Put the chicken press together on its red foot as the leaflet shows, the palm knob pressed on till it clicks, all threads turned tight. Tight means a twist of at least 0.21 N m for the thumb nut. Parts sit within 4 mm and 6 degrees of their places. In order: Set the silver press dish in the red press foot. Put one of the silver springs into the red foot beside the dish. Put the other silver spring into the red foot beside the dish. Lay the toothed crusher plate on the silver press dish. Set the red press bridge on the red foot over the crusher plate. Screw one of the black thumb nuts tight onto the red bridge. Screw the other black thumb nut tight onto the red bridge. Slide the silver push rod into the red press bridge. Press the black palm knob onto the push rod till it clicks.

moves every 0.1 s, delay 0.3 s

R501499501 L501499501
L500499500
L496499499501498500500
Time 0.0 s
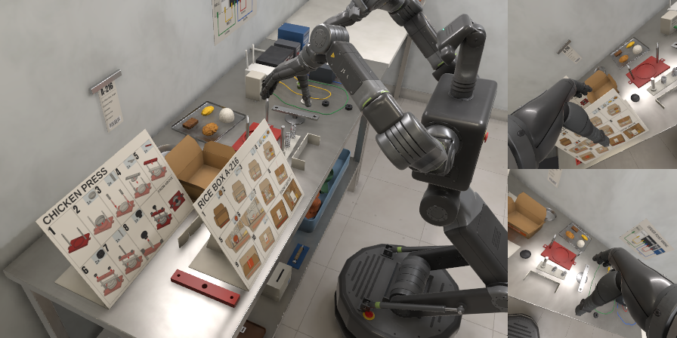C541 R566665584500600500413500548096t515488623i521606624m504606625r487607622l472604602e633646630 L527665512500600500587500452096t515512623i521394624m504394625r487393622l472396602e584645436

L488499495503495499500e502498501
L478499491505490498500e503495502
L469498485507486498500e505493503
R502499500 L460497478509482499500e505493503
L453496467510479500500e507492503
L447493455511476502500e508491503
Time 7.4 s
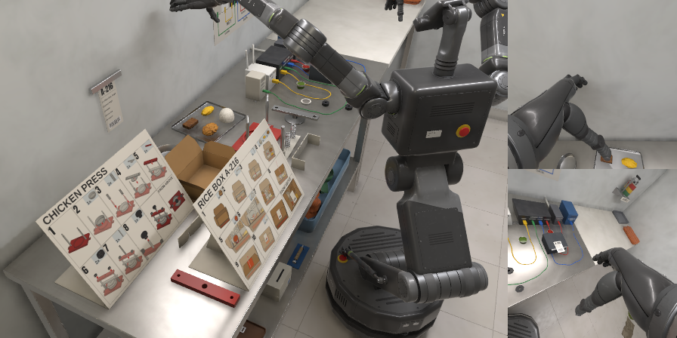C541 R637665667500600500483500599096t515488623i521606624m504606625r487607622l472604602e715646643 L452655624475587543595531493096t515523615i521379613m504375612r487374609l471380589e540640544

L486550471494486493500t500507496e497504502
L485550470494486493500e495504506
L486550470494486493500
L486549470494485492500
L486548471494485492500
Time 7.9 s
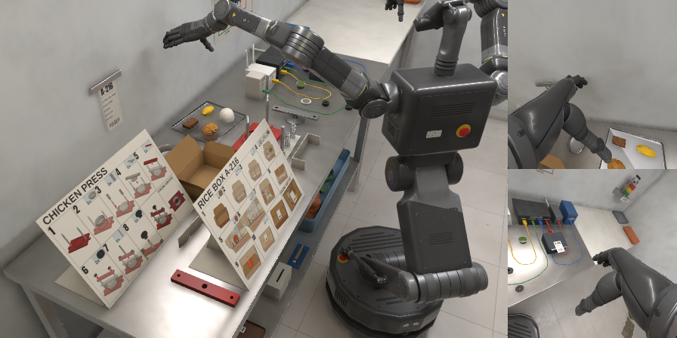C541 R637665667500600500483500599096t515488623i521606624m504606625r487607622l472604602e715646643 L445679609477592531597520511096t515531611i521376612m504374612r487374609l471379588e538642542

L486549470494485492500
L486549471494485493500e486516514
L486550470494485493500e484519515
L486549471494486493500e483523515
L486549470495486493500e481528513
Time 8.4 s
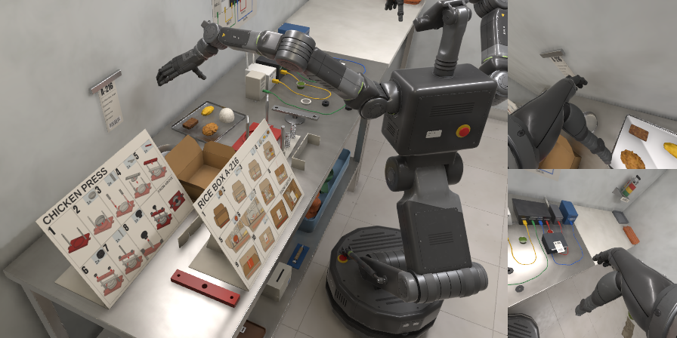C541 R637665667500600500483500599096t515488623i521606624m504606625r487607622l472604602e715646643 L439701596483597519595510531096t515531611i521376612m504374612r487374609l471379588e534646545

L485550470495487493500
L485550470495487494500
L485550470495488494500
L486549471495489495500
L486549471496490495500
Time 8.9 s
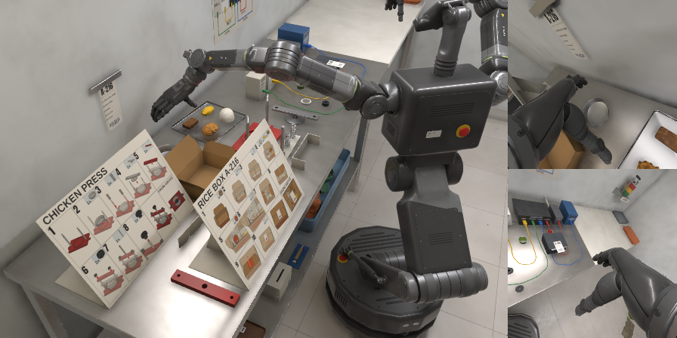C541 R637665667500600500483500599096t515488623i521606624m504606625r487607622l472604602e715646643 L432725582492599508586503551096t515531611i521376612m504374612r487374609l471379588e526657551

L489542474497492497500e487544511
L492532478498494498500e492534511
L496518487499497499500
L499507494
hold
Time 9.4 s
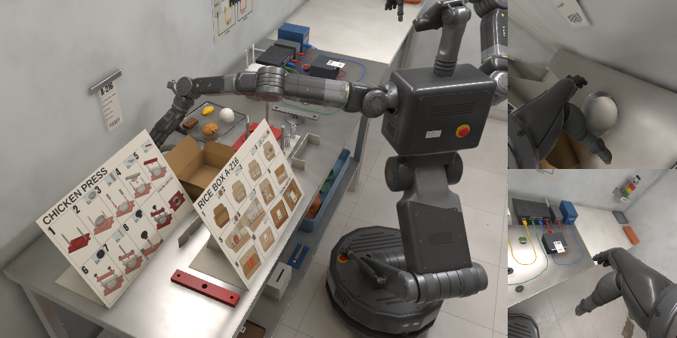C541 R637665667500600500483500599096t515488623i521606624m504606625r487607622l472604602e715646643 L425749568500600500576500565096t515531611i521376612m504374612r487374609l471379588e517681557

hold
hold
L504505499t500497502i500503503m500504503r500503503l501503504
L505512499499499501500t500492506i500509507m500509507r500508507l501508508
L505515499t500488508i500513509m500512509r500512509l501511510
L503512499i500514509m500512508r500513508l501511509
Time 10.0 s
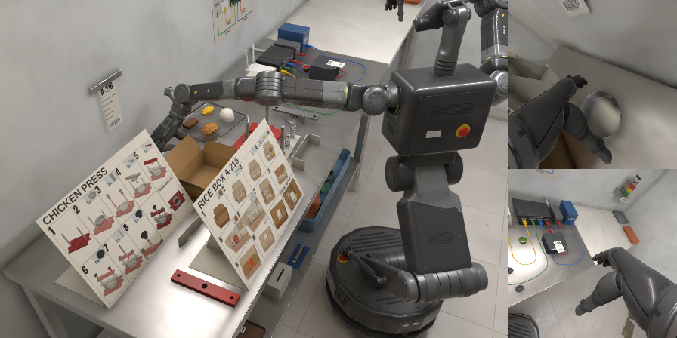C541 R637665667500600500483500599096t515488623i521606624m504606625r487607622l472604602e715646643 L424752566500600500576499566096t515531611i521376612m504374612r487374609l471379588e517684558

L502506499t500494503i500514507m500513506r500514506l501511508
L502502499i500515505m500513504r500513504l500510506
L503501500t500502499i500503501m500512502r500511502l500511506
Lt500508495m500510501r500510501
Lt500503498i500502501m500499500r500504500l500502501
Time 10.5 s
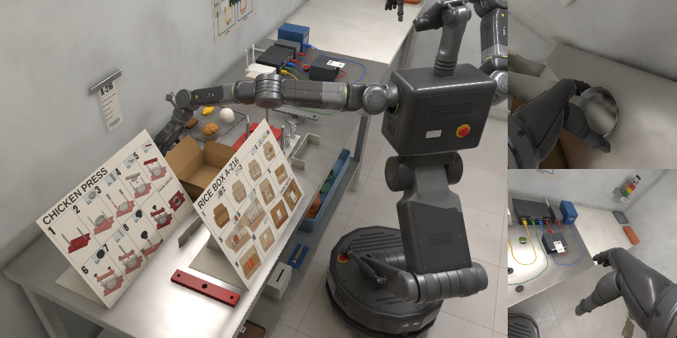C541 R637665667500600500483500599096t515488623i521606624m504606625r487607622l472604602e715646643 L425757566500600499575501566096t515520619i521390622m504390623r488390620l472393601e517686558

Lt500492503i500506502m500498500
Lm500498500
hold
hold
Lt501491504
